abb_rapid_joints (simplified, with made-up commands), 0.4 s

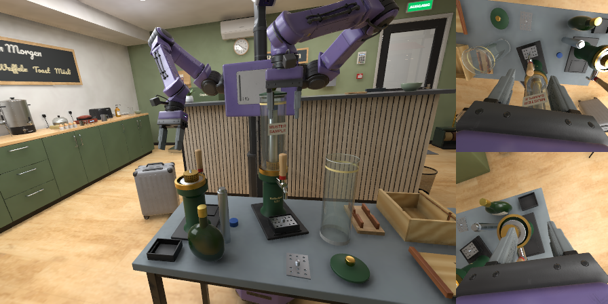R joints 149 37 16 125 75 39 63, 507 -248 321, 45 1 -89, 0 -100 -1, 56. L joints 132 34 56 102 95 91 27, 486 134 420, 0 -1 -100, 0 -100 1, 60. Torso joints 838. Base. Camera 1100 172 498, -90 -32 -29, -31 95 -7
T_ROB_R: MoveAbsJ [149.3,37.5,16.5,124.8,74.6,38.8,63.1], v10, fine, tool0;
T_ROB_R: g_MoveTo 55.9;
T_ROB_L: MoveAbsJ [131.8,33.6,55.5,102.0,95.2,91.1,26.7], v10, fine, tool0;
T_ROB_L: g_MoveTo 60.4;
Set_torso [838.2];
Set_base [0.0,0.0,0.0];

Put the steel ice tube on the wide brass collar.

T_ROB_R: MoveAbsJ [149.6,37.5,16.4,124.9,74.6,38.9,63.0], v400, fine, tool0;
T_ROB_L: MoveAbsJ [131.9,33.7,55.6,101.9,95.2,91.2,26.6], v300, fine, tool0;
Set_base [0.1,0.0,-13.3];
